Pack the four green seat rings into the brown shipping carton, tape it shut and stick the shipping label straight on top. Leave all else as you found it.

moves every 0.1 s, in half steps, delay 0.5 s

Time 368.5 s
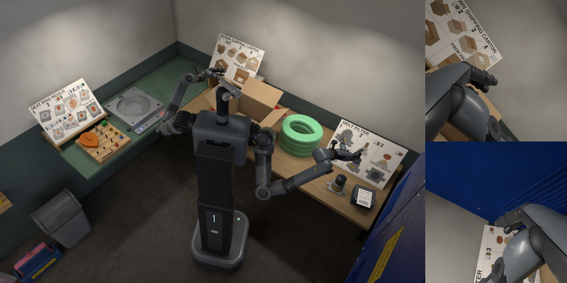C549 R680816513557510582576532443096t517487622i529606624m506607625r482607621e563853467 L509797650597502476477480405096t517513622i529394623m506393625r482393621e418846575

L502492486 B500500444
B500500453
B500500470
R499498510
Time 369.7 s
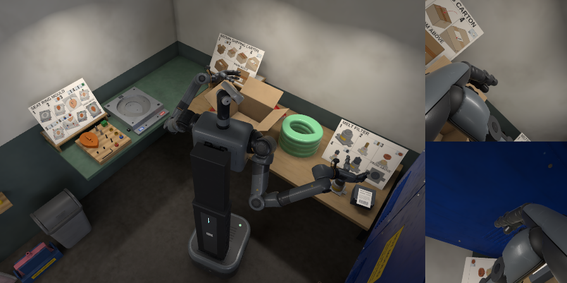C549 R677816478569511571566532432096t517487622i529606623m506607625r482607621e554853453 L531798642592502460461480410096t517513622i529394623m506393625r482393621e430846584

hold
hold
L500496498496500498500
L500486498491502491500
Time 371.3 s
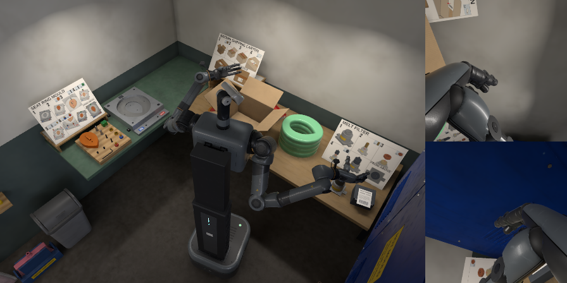C549 R677816477569511571566532432096t517487622i529606623m506607625r482607621e553853453 L527776641577446467441459431096t517513622i529394623m506393625r482393621e430847584

L431530593394524444500e477494487
L433554593394522444500e471492487
L438574588394520444500e469490486
L445590576391520445500
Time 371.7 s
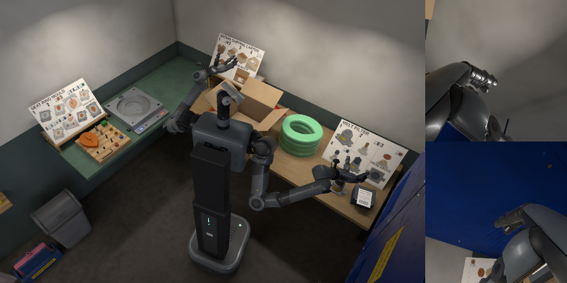C549 R677816477569511572566532432096t517487622i529606623m506607625r482607621e553853453 L515764653544411505415456472096t517513622i529394623m506393625r482393621e429846584

L453602561393518448500
L461610546397514450500
L467612528401510453500
L472608513406506455500e470482484
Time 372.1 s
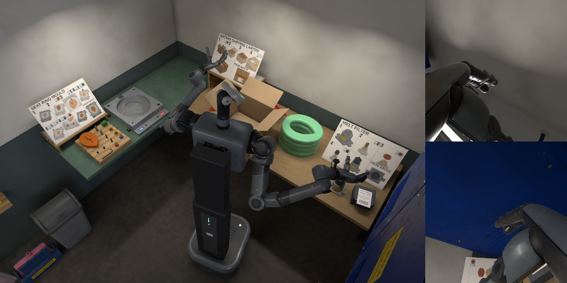C549 R677816478569511572566532432096t517487622i529606623m506607625r482607621e553853453 L500770675516428567401490513096t517513622i529394623m506393625r482393621e424844582

L476602497412504460500e474482485
L482594484415502464500
L485582476425500471500
L485572472432498476500
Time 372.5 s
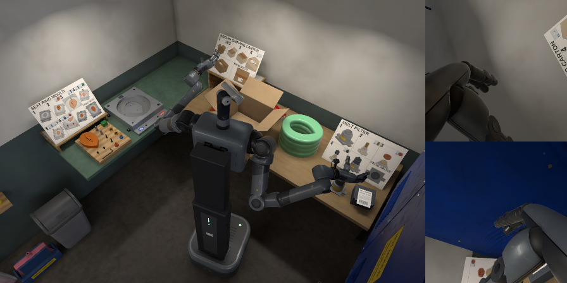C549 R677816478569511572566532432096t517487622i529606623m506607625r482607621e553853453 L490794691512493599410542514096t517513622i529394623m506393625r482393621e416840579

L487558468440498479500
L489546469450498482500e477474491
L493536473459498487500e481476494
L497526477469498492500e488482497
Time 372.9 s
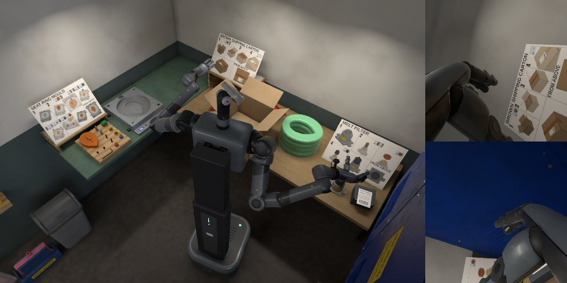C549 R677816478569511572566532432096t517487622i529606623m506607625r482607621e553853453 L485818690523552582427566479096t517513622i529394623m506393625r482393621e410836575

L498516484478498496500e492488497
L499508492488500497500
hold
hold
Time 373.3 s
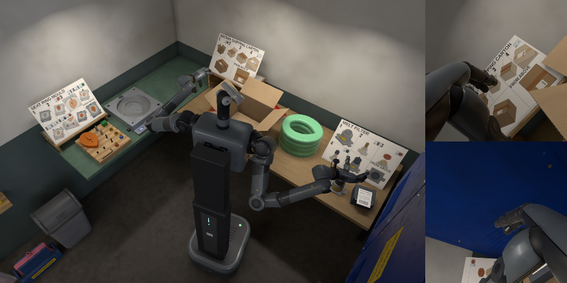C549 R677816478569511572566532432096t517487622i529606623m506607625r482607621e553853453 L482833683533579552438560449096t517513622i529394623m506393625r482393621e404831573

hold
hold
hold
R501500506502498500500
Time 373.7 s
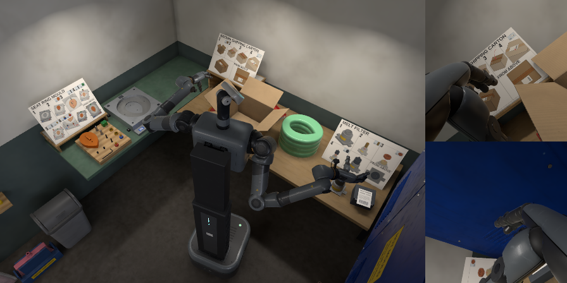C549 R677816478569511572566532432096t517487622i529606623m506607625r482607621e553853453 L482837679537585538441553439096t517513622i529394623m506393625r482393621e402828572

R500500516506494501500
R501498530510490499500 L500500500
R503498545514486500500
R503496559518482500500
R500494570524476501500e519506506
R497490582530472501500e521506506
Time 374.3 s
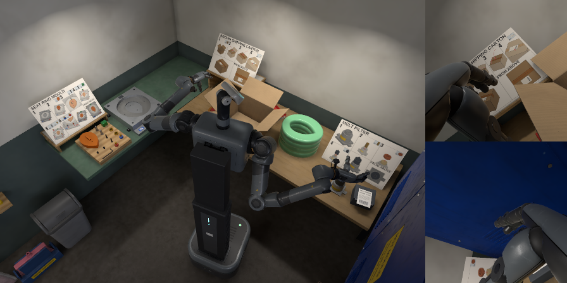C549 R677816478569510572566533432096t517487622i529606623m506607625r482607621e554853453 L482837679537585538441553439096t517513622i529394623m506393625r482393621e402828572

R494486590534470504500e525508513
R489480597538466504500e530510518
R484474605542462505500e532510520
R482470607545460507500e536512522
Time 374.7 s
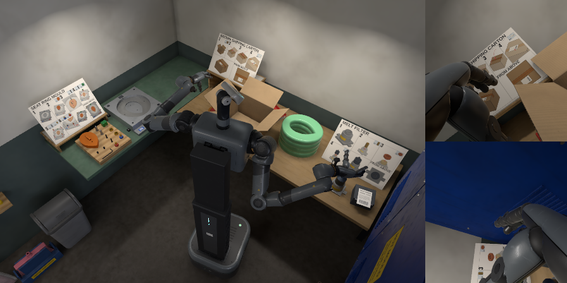C549 R677815488561502579572539443096t517487622i529606623m506607625r482607621e556855455 L482837679537585538441553439096t517513622i529394623m506393625r482393621e402828572

R478464606549458510500e537510526
R474460604553456514500e539510529
R473460600554454518500e541510531
R473460598554452522500e542508535
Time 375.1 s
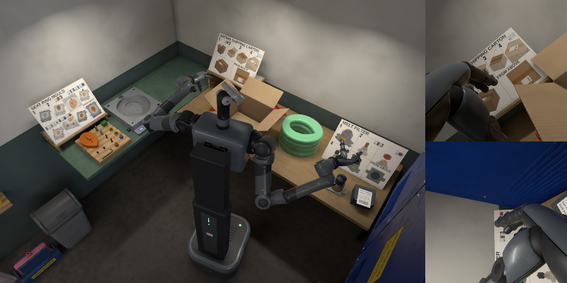C549 R675812505545485588580550468096t517487622i529606623m506607625r482607621e562856457 L482837679537585538441553439096t517513622i529394623m506393625r482393621e402828572

R475460594553452526500e544506537
R479464592553454530500e546504539
R483472593550454538500e546502539
R489482595545452543500e546498541
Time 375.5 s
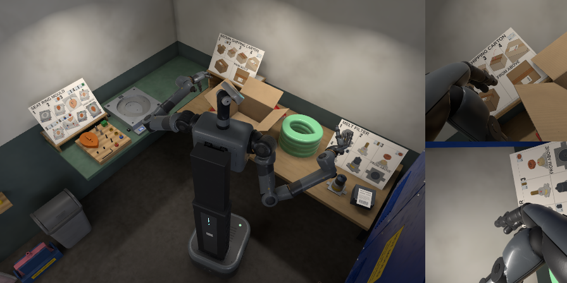C549 R670803531516451586578559519096t517487622i529606623m506607625r482607621e570859463 L482837679537585538441553439096t517513622i529394623m506393625r482393621e402828572

R493492600541452547500e545496543
R494504608534452552500e545494543
R490518620525452559500e543492543
R485534631519450567500e543488545
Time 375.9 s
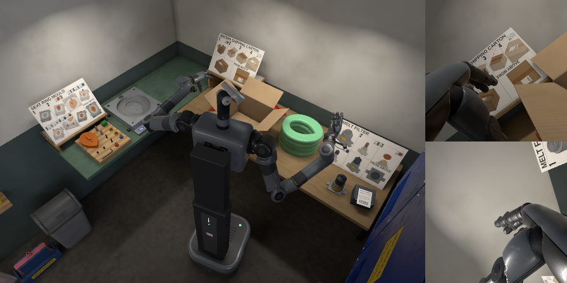C549 R664793551502421562552554567096t517487622i529606623m506607625r482607621e580860471 L482837679537585538441553439096t517513622i529394623m506393625r482393621e402828572

R476544642510448570500e545484547
R466542655502446575500e552476554
R457534666493444578500e561466563
R447532669485444577500e565456568
